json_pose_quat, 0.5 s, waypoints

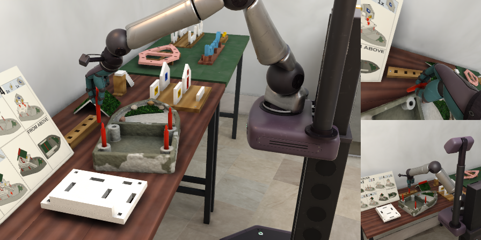R 627 183 158, 1 0 -100, 88 -48 0, 6, tips 15 35 124, 23 57 125, 7 55 125, -10 43 56, -22 42 51. Camera 50 1208 635, 25 -87 -43, -96 -29 1
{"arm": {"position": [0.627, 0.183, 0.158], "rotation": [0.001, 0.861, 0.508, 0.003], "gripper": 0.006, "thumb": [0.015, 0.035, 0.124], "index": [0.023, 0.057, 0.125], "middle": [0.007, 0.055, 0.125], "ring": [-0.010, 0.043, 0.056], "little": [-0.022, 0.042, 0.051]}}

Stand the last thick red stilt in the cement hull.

{"arm": {"position": [0.586, 0.164, 0.151], "rotation": [0.000, 0.862, 0.508, 0.001], "gripper": 0.000, "thumb": [0.016, 0.045, 0.121], "index": [0.023, 0.053, 0.124], "middle": [0.006, 0.050, 0.122], "ring": [-0.010, 0.043, 0.055], "little": [-0.021, 0.041, 0.052]}}
